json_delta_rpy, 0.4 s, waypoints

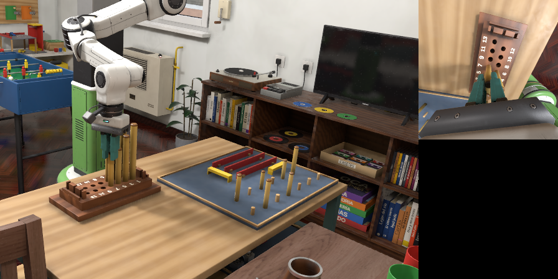R 612 -460 147, 0 0 -100, -92 -40 0, 15. Base. Camera 1621 -1225 658, -61 72 -33, 74 66 8

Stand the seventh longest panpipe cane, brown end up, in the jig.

{"arm": {"position": {"x": -0.9, "y": 0.3, "z": -15.0}, "rotation": {"roll": -0.2, "pitch": -0.4, "yaw": 0.0}, "grip": 0.00}}
